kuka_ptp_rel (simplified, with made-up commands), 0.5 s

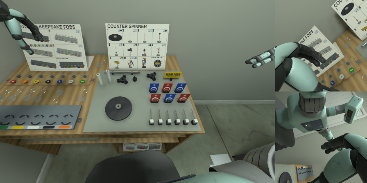R joints 91 111 -89 88 -58 137 2, 313 -410 351, 14 58 -80, -56 71 43, 81, tips 13 -10 103, 18 89 104, 3 90 105. L joints 91 80 -52 114 113 -103 87, 481 241 374, 5 0 -100, -100 2 -5, 56, tips 13 -4 105, 20 -71 106, 5 -75 105. Torso joints 291. Base. Head -10 48. Camera 109 -15 552, 60 -12 -79, -18 -98 1

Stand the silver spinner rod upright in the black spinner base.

R: PTP_REL {A1 0.01, A2 0.14, A3 0.01, A4 0.13, A5 0.01, A6 -0.01, A7 0.00}
L: PTP_REL {A1 -7.46, A2 -17.94, A3 -5.60, A4 -5.15, A5 -25.16, A6 8.53, A7 3.64}
L: GRIP(23.9)
L: SET_thumb({thumb_x -0.1, thumb_y -12.7, thumb_z 0.1})
L: SET_index({index_x 0.0, index_y 10.4, index_z 0.2})
L: SET_middle({middle_x 0.0, middle_y 10.9, middle_z 0.1})
